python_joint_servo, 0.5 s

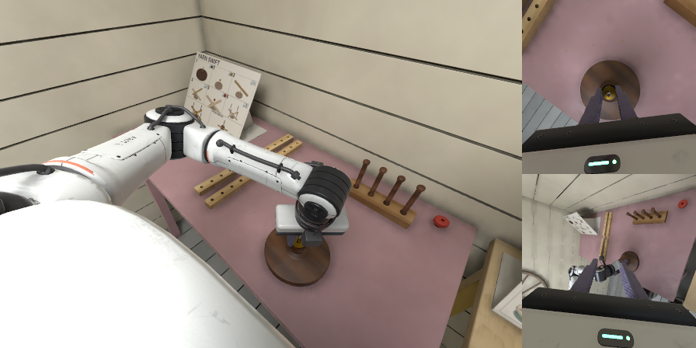R joints 107 50 -72 99 -55 72 -117, 460 -72 1274, 17 74 -65, -3 -66 -75, 54. L joints 71 39 -87 120 60 -97 121, 408 172 886, 19 17 -97, 66 -75 0, 31. Torso joints 402. Base. Head 41 43. Camera 132 55 1376, 55 48 -69, 66 -75 0
right.servo_j([1.873, 0.877, -1.263, 1.731, -0.957, 1.253, -2.043])
right.gripper.move(0.054)
left.servo_j([1.234, 0.680, -1.518, 2.092, 1.044, -1.699, 2.113])
left.gripper.move(0.031)
torso.move(0.402)
base.move(0.000, 0.000, 0.000)
head.move(0.719, 0.755)

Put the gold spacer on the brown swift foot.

left.servo_j([1.233, 0.681, -1.518, 2.092, 1.041, -1.697, 2.113])
left.gripper.move(0.045)
